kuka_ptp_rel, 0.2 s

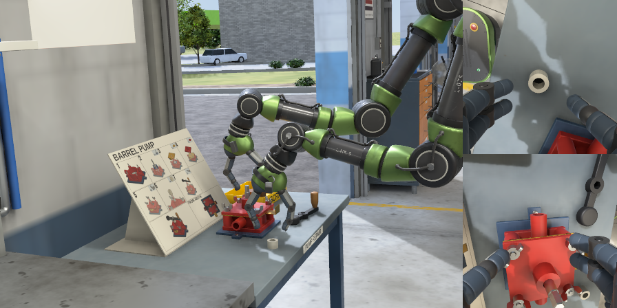R joints -6 26 80 -8 -82 -163, 634 -167 120, -24 5 -97, -95 20 24, 62, tips 0 -41 145, 12 38 147, -12 39 146. L joints -22 8 95 -15 -66 -157, 553 53 65, 0 0 -100, 100 -2 0, 56, tips 0 37 146, 12 -36 147, -12 -36 146. Torso joints 731. Camera 406 1560 546, 15 -97 -19, -99 -15 -6

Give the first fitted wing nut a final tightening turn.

R: PTP_REL {A1 0.00, A2 -0.23, A3 -0.05, A4 -0.01, A5 0.28, A6 0.04}
R: GRIP(62.6)
L: PTP_REL {A1 0.08, A2 -0.08, A3 -0.70, A4 -0.04, A5 0.78, A6 0.14}
L: GRIP(53.9)
L: SET_thumb({thumb_x 0.0, thumb_y -2.6, thumb_z -0.2})
L: SET_index({index_x 0.0, index_y 2.7, index_z 0.0})
L: SET_middle({middle_x 0.0, middle_y 2.6, middle_z 0.0})
